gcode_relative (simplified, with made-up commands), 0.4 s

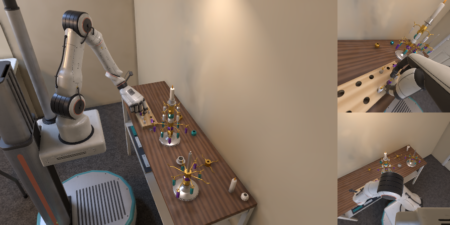R 435 198 55, 13 2 -99, 50 -87 5, 13, tips 30 42 177, 30 95 178, 8 57 91, -14 54 84, -30 54 77. Base. Camera 170 -952 945, 30 74 -60, 93 -36 3

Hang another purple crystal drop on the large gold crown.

G91 G1 X0.0 Y0.2 Z-2.6 A0.0 B0.0 C0.0 S12.4
